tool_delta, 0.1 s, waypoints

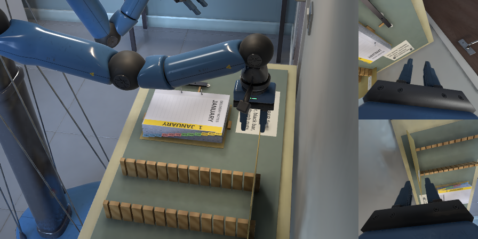R 138 833 870, 2 100 0, -98 2 22, 36. L 26 897 1571, 63 77 -14, 65 -41 64, 30. Base. Camera 1214, -4 68 73, 100 6 0

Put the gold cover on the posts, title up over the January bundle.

R498500520500500501500 L510493516500500500500 B500500500
